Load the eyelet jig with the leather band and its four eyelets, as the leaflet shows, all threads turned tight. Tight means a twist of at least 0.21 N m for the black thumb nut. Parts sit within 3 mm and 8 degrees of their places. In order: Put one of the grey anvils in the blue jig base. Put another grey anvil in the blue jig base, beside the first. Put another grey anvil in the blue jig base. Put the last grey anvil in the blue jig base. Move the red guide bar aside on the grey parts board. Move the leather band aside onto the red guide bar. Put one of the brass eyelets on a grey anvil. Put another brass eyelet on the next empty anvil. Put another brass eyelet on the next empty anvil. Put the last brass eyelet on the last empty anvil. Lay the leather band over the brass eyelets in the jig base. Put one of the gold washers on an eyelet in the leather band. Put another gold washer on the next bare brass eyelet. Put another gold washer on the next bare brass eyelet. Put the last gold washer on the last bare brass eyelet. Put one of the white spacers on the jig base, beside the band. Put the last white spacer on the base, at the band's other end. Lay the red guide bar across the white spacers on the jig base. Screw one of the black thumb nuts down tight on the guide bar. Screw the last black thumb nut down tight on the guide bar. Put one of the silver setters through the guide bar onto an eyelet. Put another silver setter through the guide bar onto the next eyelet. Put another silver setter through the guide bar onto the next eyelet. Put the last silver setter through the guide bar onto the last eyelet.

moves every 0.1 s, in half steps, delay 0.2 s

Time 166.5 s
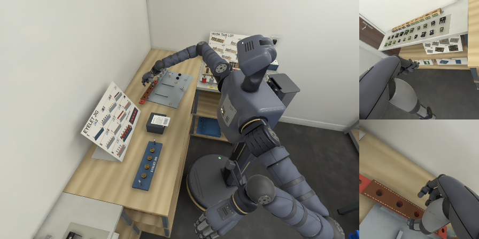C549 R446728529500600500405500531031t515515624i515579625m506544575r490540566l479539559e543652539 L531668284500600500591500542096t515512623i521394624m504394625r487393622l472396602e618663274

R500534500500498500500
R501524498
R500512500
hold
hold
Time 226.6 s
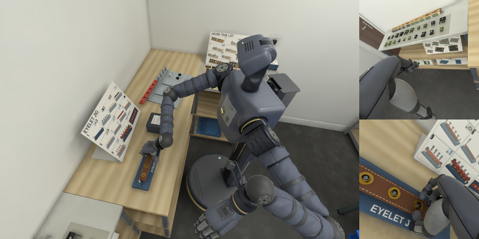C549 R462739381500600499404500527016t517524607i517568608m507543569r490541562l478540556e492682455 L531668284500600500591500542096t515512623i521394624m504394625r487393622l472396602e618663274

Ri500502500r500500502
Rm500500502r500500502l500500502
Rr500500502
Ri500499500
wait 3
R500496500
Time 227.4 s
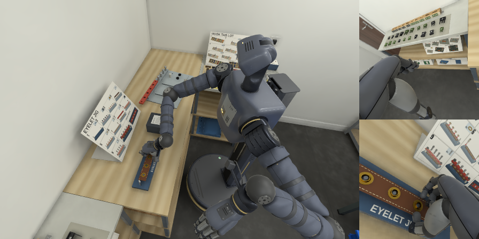C549 R462739381500600499404500527019t517523607i517570608m507543574r490541566l478539559e492682455 L531668284500600500591500542096t515512623i521394624m504394625r487393622l472396602e618663274

R500484500
R500468500
R501452510
R503442524
R505444549
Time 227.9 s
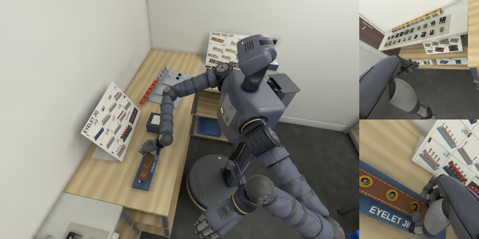C549 R462732381500600499404500527018t517523607i517570608m507543574r490541566l479539559e491680456 L531668284500600500591500542096t515512623i521394624m504394625r487393622l472396602e618663274

R510454574503502499500e492476569
R513468595503506499500e500480587
R515480607500508500500e511488599
R517490610500508500500e520492603
R520496610501508498500e527494603
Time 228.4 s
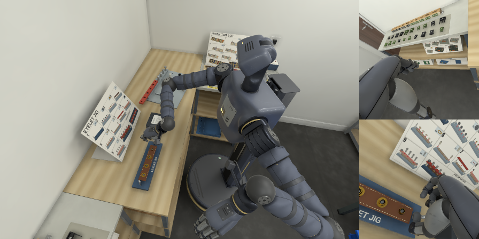C549 R465722402499600500405500530018t517523607i517570608m507543574r490541566l479539559e490675475 L531668284500600500591500542096t515512623i521394624m504394625r487393622l472396602e618663274

R520498610501508498500e536492601
R522500611501508498500e544488599
R523500609500510500500e551484600
R524500610500510500500e558478597
R526502609501510498500e564474594
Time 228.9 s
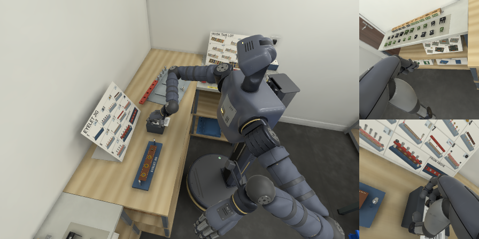C549 R471721434499600499408500538018t517523607i517570608m507543574r490541566l479539559e501672503 L531668284500600500591500542096t515512623i521394624m504394625r487393622l472396602e618663274

R526500609501508498500
R526500609500508500500
R528500608500510500500
R531500608500510500500
R531500608500508500500
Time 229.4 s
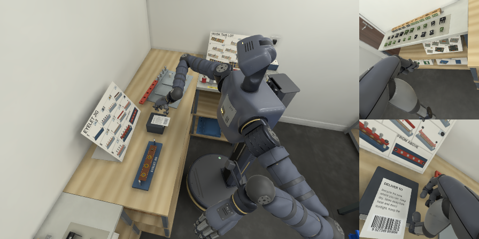C549 R477721461500600500411500545018t517523607i517570608m507543574r490541566l479539559e522664527 L531668284500600500591500542096t515512623i521394624m504394625r487393622l472396602e618663274

R531500608500508500500
R532500606501510498500
R535498606501510498500
R535498606500508500500
R537500607500508500500e607440509
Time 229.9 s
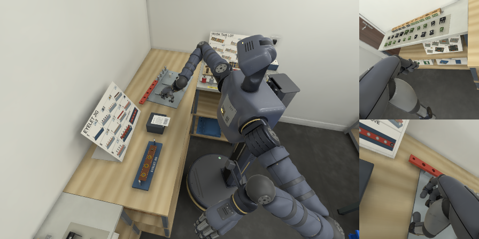C549 R487721493500600500415500553018t517523607i517570608m507543574r490541566l479539559e551648541 L531668284500600500591500542096t515512623i521394624m504394625r487393622l472396602e618663274

R537500607500510500500
R538500605500510500500
R541500604500508500500
R541498604502508501500
R543500604502510501500
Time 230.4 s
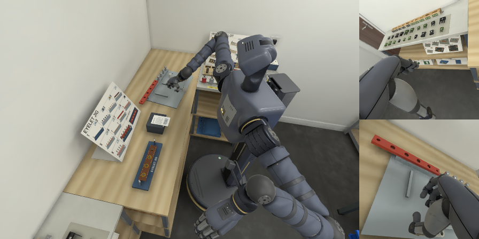C549 R496721518500600499419500559018t517523607i517570608m507543574r490541566l479539559e576633540 L531668284500600500591500542096t515512623i521394624m504394625r487393622l472396602e618663274

R543500604500510500500
R543500604500510500500
R544500602500508500500
R546502601500508500500
R547506599500508500500
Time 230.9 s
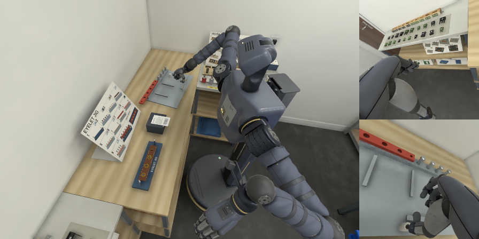C549 R509721549500600500425500566018t517523607i517570608m507543574r490541566l479539559e589623535 L531668284500600500591500542096t515512623i521394624m504394625r487393622l472396602e618663274

R545512595500508500500
R540518584
R534526568
R525532548502502501500
R514534529
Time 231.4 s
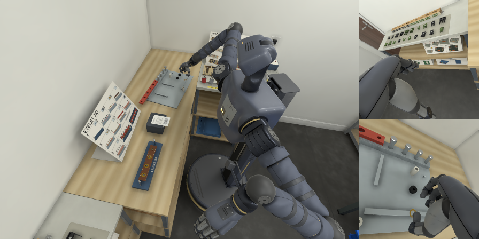C549 R519726571500600499428500569018t517523607i517570608m507543574r490541566l479539559e589620534 L531668284500600500591500542096t515512623i521394624m504394625r487393622l472396602e618663274

R507528514
R502514504501500498500
R500504500
hold
R500498500
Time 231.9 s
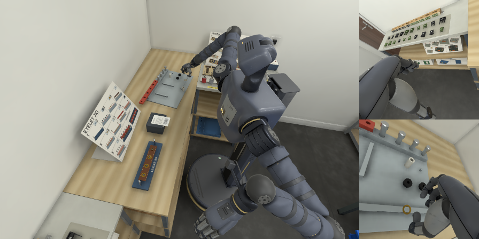C549 R521731574500600500428500569018t517523607i517570608m507543574r490541566l479539559e589625536 L531668284500600500591500542096t515512623i521394624m504394625r487393622l472396602e618663274

R500508500
R500528500
R500544500
R500550500
R500546500
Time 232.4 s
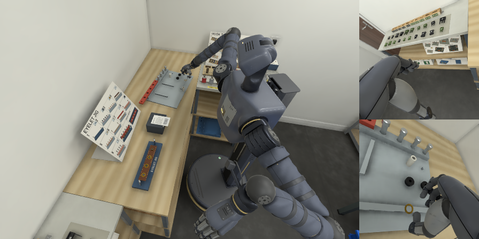C549 R521736574500600500428500569018t517523607i517570608m507543574r490541566l479539559e589630537 L531668284500600500591500542096t515512623i521394624m504394625r487393622l472396602e618663274

R500536500
R498522499
hold
hold
R503500499
